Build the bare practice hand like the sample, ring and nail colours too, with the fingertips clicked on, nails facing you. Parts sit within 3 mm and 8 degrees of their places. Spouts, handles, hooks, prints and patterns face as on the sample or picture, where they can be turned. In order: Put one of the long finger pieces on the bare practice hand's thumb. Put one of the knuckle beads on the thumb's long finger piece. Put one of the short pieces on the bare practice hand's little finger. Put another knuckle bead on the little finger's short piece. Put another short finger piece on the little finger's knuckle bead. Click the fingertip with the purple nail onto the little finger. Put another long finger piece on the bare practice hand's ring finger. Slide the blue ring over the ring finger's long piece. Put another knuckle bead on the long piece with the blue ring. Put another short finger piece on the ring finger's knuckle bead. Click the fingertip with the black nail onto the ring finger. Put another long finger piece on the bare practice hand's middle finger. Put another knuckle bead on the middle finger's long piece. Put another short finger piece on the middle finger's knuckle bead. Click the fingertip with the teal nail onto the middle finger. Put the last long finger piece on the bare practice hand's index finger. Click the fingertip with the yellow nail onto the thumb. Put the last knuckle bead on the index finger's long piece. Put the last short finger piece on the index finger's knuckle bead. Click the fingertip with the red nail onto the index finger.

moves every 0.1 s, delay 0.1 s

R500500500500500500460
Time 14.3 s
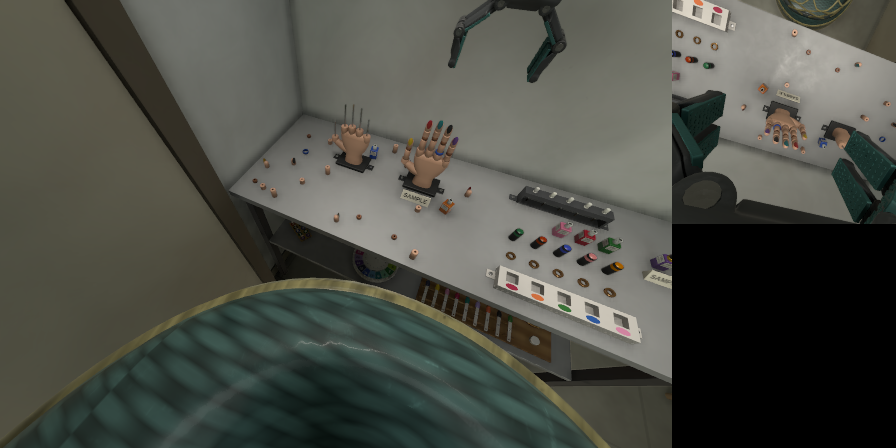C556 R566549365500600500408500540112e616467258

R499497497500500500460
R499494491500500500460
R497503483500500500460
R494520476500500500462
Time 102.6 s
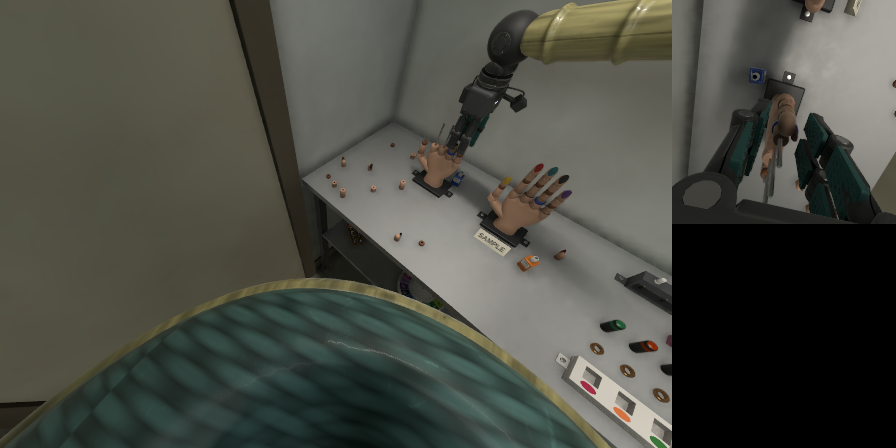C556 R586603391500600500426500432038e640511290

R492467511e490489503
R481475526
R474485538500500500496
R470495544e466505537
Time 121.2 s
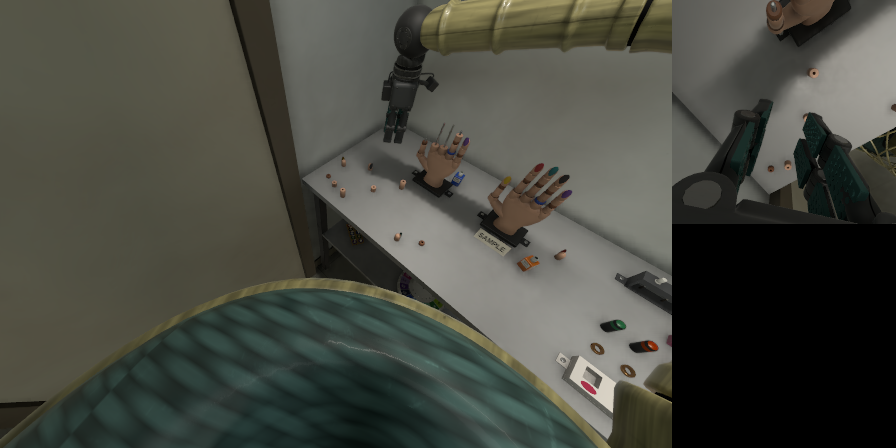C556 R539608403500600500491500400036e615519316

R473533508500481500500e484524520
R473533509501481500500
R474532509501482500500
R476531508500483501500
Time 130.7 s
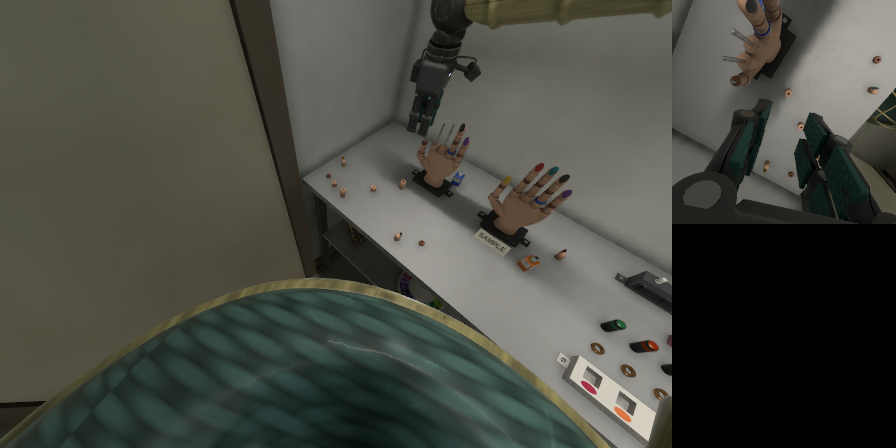C556 R552594392502600501453502412037e625505301

R460526490499481500500e488513520
R460526490499481500500e486515521
R460527489499481501500e485514520
R460526489500481501500e484514520
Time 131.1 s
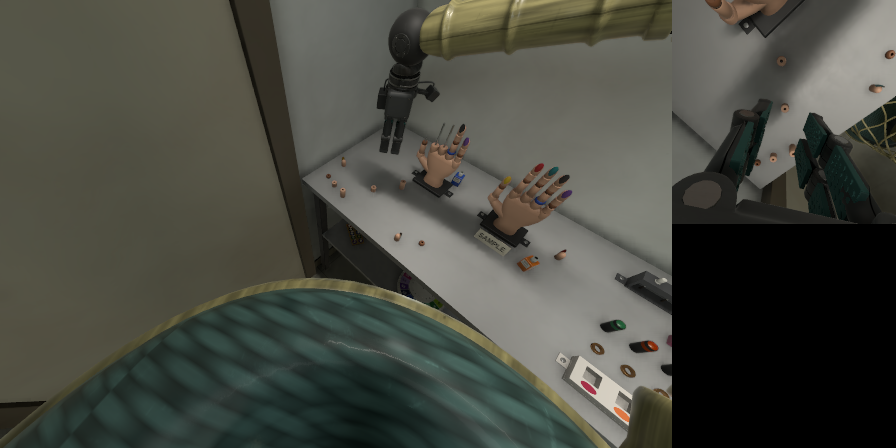C556 R534605388502600501480501402037e618510309

R460525490500481501500e482514521
R460525490500481501500e480515521
R459526489499481501500e478516521
R459525490500481500500e477517521
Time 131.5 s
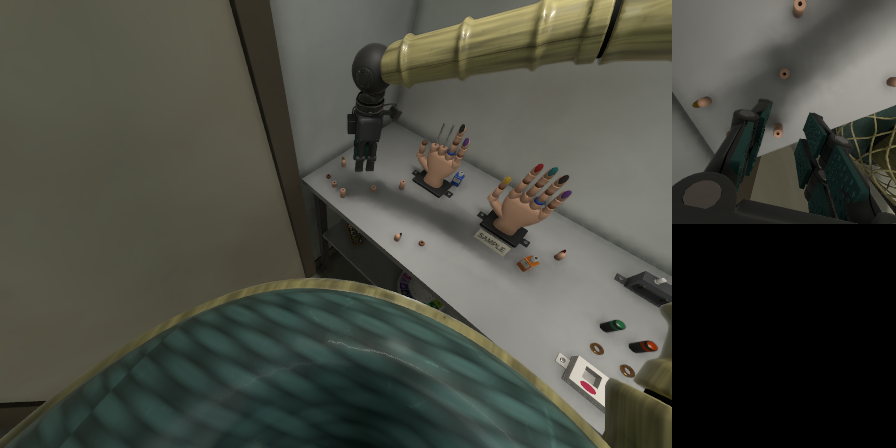C556 R517617383501600501509501400037e610516318

R460525490500482500500
R464527491500483501500
R470528492500484501500
R480524495500490501500e487517512
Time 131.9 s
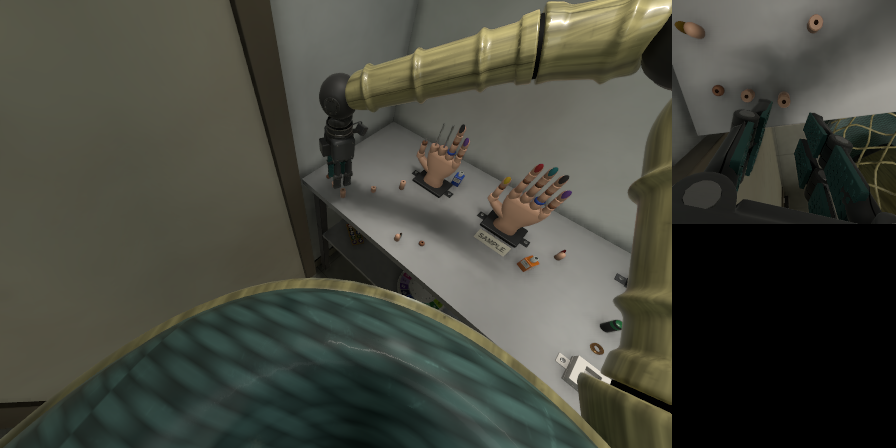C556 R500629379500600500536500407037e599523327

R490518498e494514508
R498509499
R499503499500500500500
R499500500
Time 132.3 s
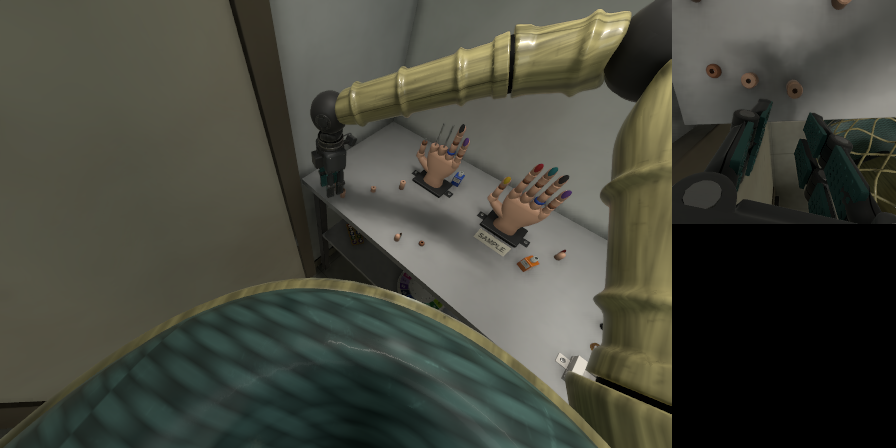C556 R496635378500600500541500409037e595529331

hold
R501500500
hold
hold
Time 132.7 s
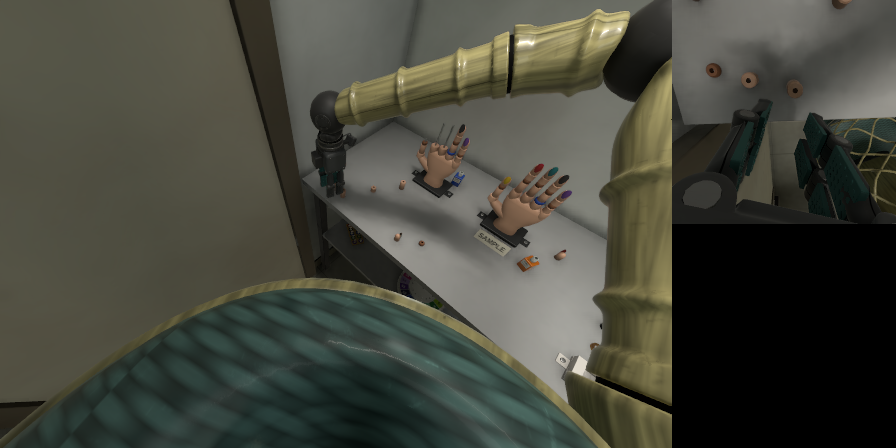C556 R496635378500600500541500409037e595529331

R501500500
hold
hold
hold
R504504501
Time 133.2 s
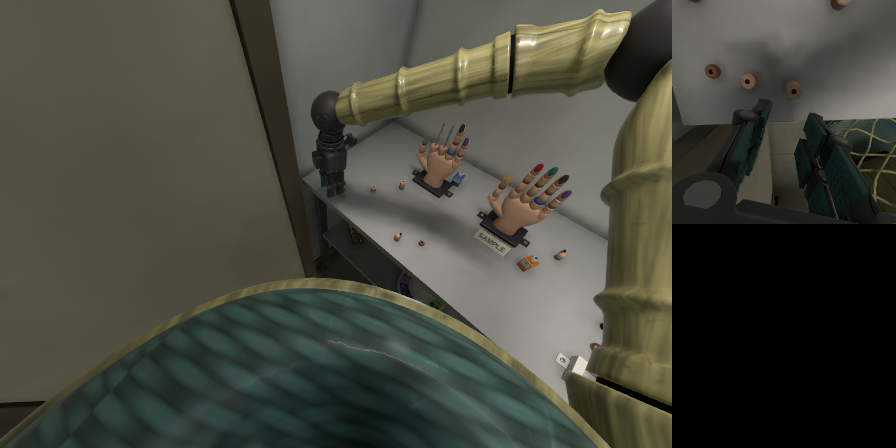C556 R497635378500600500541500409037e595529331

R509509503
R512514504
R512517505
R508516503e505511502
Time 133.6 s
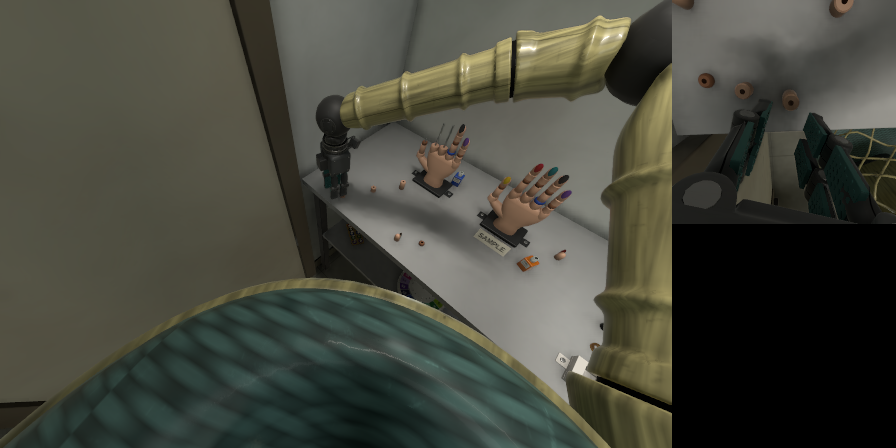C556 R499638379500600500541500409037e597530331

R503512501e503510502
R501507500
hold
hold
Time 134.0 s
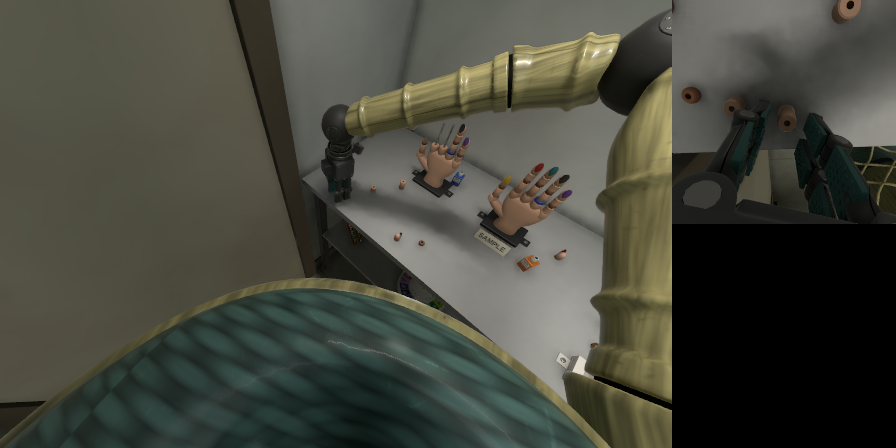C556 R502644380500600500541500409037e598534331

hold
hold
R499499500
R498499500
hold
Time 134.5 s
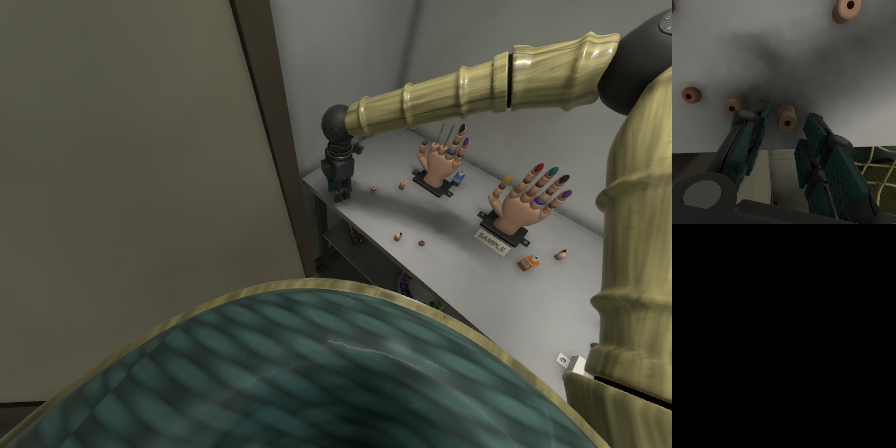C556 R502644380500600500541500409037e598534331

hold
hold
R500500500500500500464
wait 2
R500500500
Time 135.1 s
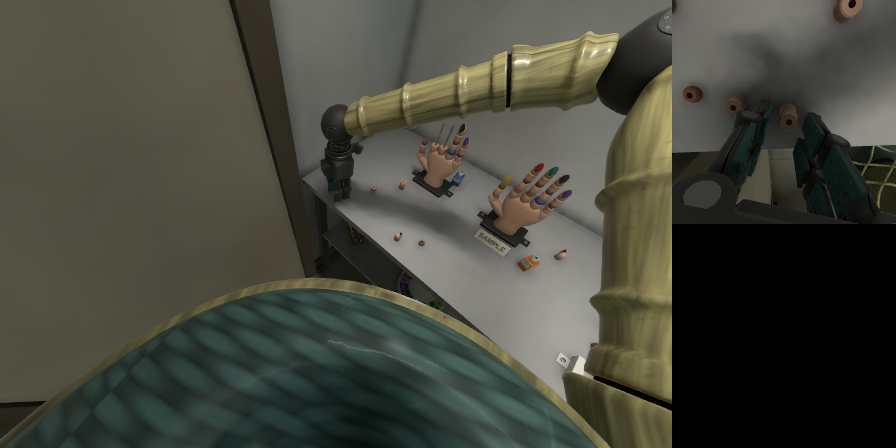C556 R502644380500600500541500409025e598534331

hold
hold
R500495500
R500487500
R506478501500503500500
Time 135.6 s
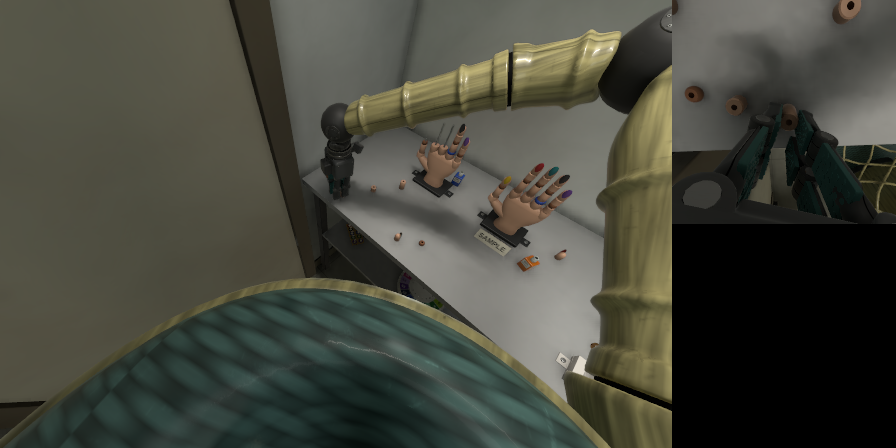C556 R502642380500600500541500409016e598533331

R517470503500509500500e514484488
R527467506500514500500e523483483
R535470509500517500500
R537473511500518500500
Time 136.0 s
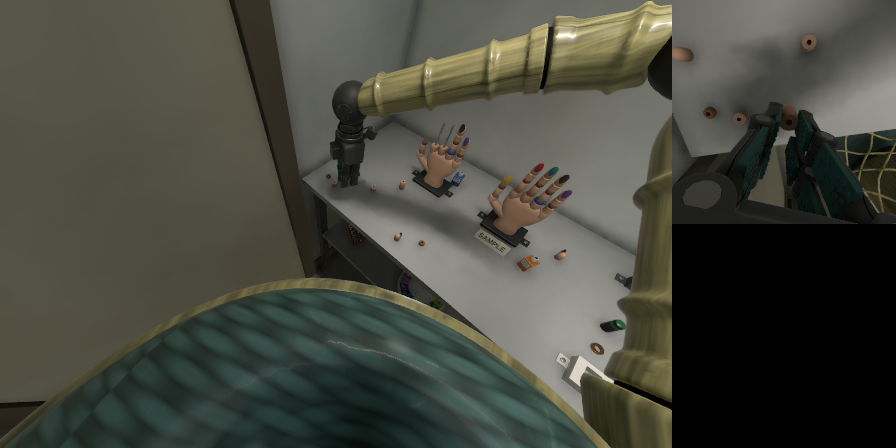C556 R510630382500600500527500404016e604526326

R536473511499519500500
R536472511499519500500e520485481
R538471511500519499500e520486480
R537470510500519499500e518485480
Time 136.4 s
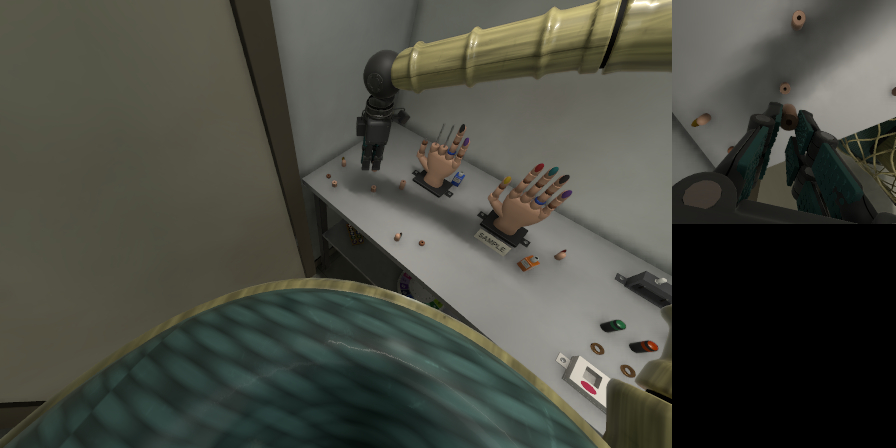C556 R527618387499600500498500400016e613519318

R536469510500519500500e515484481
R535470511500519500500e513484481
R535470510500519499500e512486482
R535470510500519499500
